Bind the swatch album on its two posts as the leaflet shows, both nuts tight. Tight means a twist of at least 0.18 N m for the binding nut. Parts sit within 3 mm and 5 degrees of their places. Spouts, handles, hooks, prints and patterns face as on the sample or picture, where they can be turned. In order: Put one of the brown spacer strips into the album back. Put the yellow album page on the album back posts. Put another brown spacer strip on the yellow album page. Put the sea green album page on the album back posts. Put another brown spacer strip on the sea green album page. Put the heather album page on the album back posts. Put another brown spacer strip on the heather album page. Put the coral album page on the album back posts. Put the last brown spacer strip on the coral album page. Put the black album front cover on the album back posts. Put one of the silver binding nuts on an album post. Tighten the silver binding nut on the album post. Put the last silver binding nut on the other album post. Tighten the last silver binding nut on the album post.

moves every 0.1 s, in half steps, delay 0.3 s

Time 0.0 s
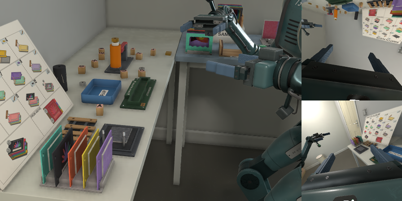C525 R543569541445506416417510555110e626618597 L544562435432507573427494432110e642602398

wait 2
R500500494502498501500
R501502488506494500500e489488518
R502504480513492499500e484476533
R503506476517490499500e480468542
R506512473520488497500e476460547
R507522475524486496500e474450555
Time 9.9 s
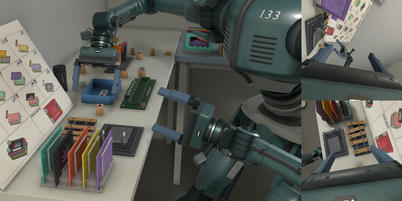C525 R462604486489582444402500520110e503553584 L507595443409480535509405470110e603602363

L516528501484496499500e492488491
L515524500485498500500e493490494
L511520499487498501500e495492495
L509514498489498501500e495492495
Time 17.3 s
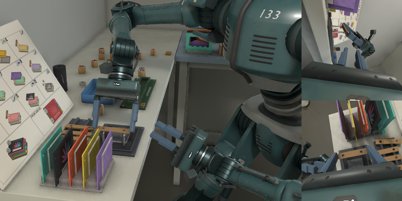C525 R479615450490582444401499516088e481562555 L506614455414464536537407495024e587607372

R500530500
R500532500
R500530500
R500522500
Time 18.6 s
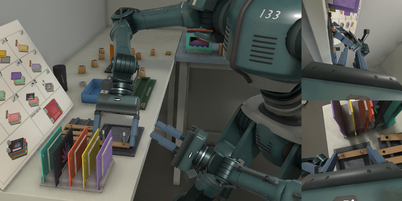C525 R479625450490582444401499517088e482567555 L506614455414464536537407495024e587607372

R500496500
R500484500
R500466500
R500438500
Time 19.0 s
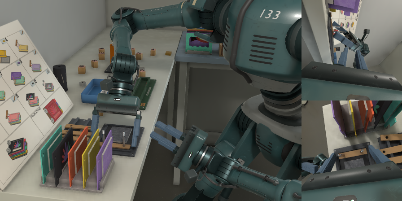C525 R479625450490582444401499517099e482567555 L506614455414464536537407495024e587607372

R499414498e495460505
R497408495e492454498
R493416488501500498460
R484442468501500498460
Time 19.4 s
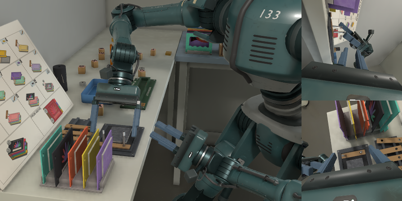C525 R479615450490582444401499516099e482564556 L506614455414464536537407495024e587607372

R474470447500500500460
R469490433500500500460
R469496433498500499460
R478500454498500499460
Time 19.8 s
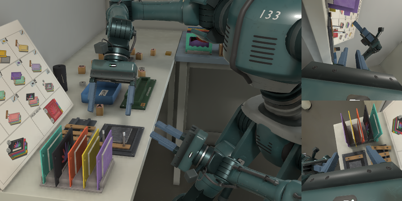C525 R477600445490582444401499516081e479557553 L506614455414464536537407495024e587608372

R488502478500500500462
R496500493
hold
hold
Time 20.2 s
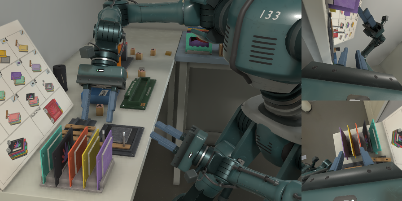C525 R471600433491582444401500516045e476557540 L506614455414464536537407495024e587608372

hold
R500504500
R501510498
R502520494
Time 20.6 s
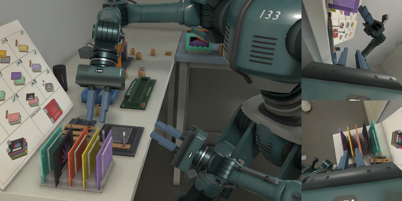C525 R471599433491582444401500516020e475557539 L506614455414464536537407495024e587608372

R501526490
R501530490498500501500
R501532490
R499534487500500500500
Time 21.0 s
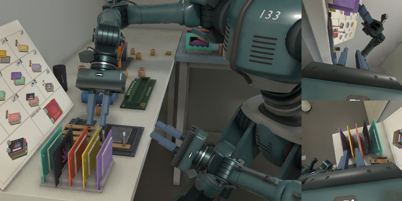C525 R471602432491582444401500516020e475558539 L506614455414464536537407495024e587608372

R498532487
R498524491
R499514496
R501506498
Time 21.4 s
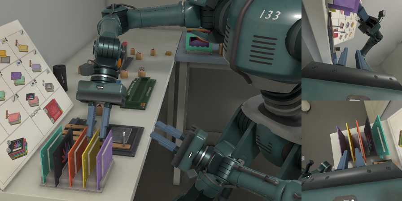C525 R471609429491582443401500516020e475562536 L506614455414464536537407495024e587608372

hold
R500500500
R500500500500500500487
hold
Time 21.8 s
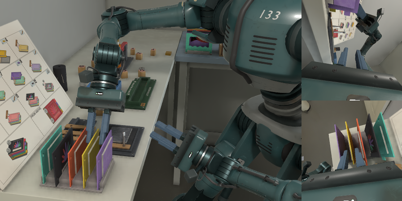C525 R471612428490582443401500516020e475564535 L506614455414464536537407495024e587608372

hold
hold
R500498500
R500490500e498486499
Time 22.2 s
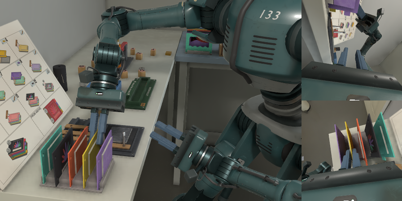C525 R471612428490582443401500516007e475564535 L506614455414464536537407495024e587608372

R500478500
R499458502
R500438500
R500422500
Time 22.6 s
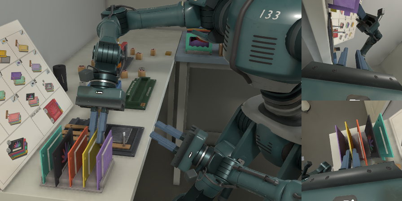C525 R471610428490582443401500516007e475563535 L506614455414464536537407495024e587608372

R500414500
R501424502499500498500
R503440505499500496500
R508464517499500487500
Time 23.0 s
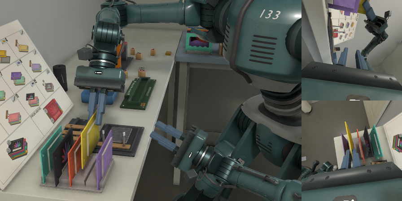C525 R471597428490582443401500516007e475557535 L506614455414464536537407495024e587607372

R513482529498500479500
R518498540494500471500
R522504548493500467500
R525506551493500465500
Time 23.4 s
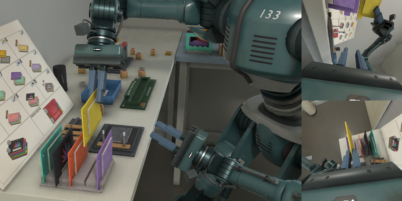C525 R472585431496582443402507516007e475552536 L506614455414464536537407494024e587607372

R525506551494500463500 L500498500501500502500
R525506551494500463500 L501492498502500507500
R525506551494500463500 L499486498502500509500
R525504551494500463500 L497478495502500513500
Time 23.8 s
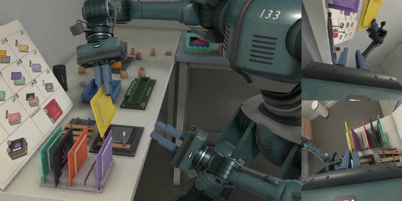C525 R477586441516577439406531515007e477556547 L506614455414463536537407494024e587607372

R523504552496500463500 L498472493503500518500
R521502550496500463500 L496468493503500520500e481494501
R522502548495500465500 L496468493505500520500e479494502
R518502538496500472500 L497470495505500520500
